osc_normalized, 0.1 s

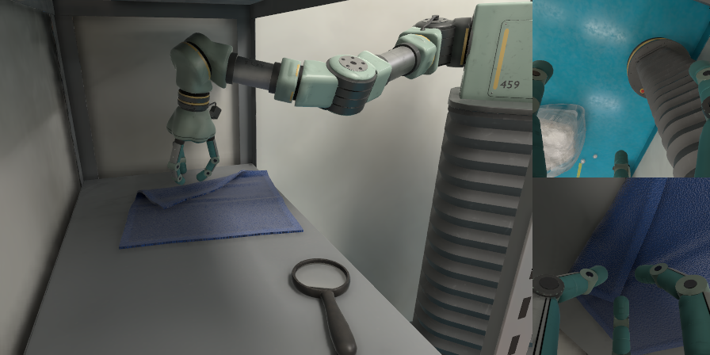R 500 -631 1014, -6 -21 -97, 44 87 -22, 34, tips 0 -25 146, 22 12 146, -22 12 146. L 418 141 1151, 0 0 -100, 0 -100 0, 142, tips 0 82 147, 71 -41 147, -71 -41 147. Camera 1093 -154 1275, -84 -42 -34, -44 90 0

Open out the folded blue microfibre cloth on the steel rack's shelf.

[0.071, -0.012, -0.003, -0.014, 0.023, 0.167, 0.52, 0.000, 0.000, 0.000, 0.000, 0.000, 0.000, 0.000, 0.000, 0.000, 0.000, 0.000, 0.000, 0.000, 0.000, 0.000, -1.00, 0.000, 0.000, 0.000, 0.000, 0.000, 0.000, 0.000, 0.000, 0.000]
